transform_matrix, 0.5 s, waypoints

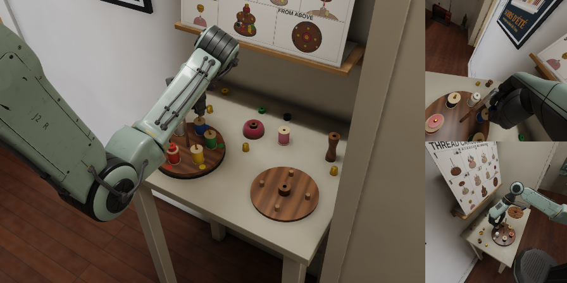R 534 217 111, 0 0 -100, 38 92 0, 11, tips 20 41 149, 31 72 150, 9 71 150, -13 52 68. Camera 41 -454 800, 44 56 -70, 73 -67 -8
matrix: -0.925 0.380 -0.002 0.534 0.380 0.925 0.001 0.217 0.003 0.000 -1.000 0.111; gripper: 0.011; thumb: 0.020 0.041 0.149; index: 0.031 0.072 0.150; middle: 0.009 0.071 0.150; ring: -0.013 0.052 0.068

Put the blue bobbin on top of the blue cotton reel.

matrix: -0.925 0.381 -0.003 0.534 0.381 0.925 0.001 0.216 0.003 0.000 -1.000 0.100; gripper: 0.000; thumb: 0.020 0.052 0.146; index: 0.030 0.067 0.149; middle: 0.008 0.065 0.148
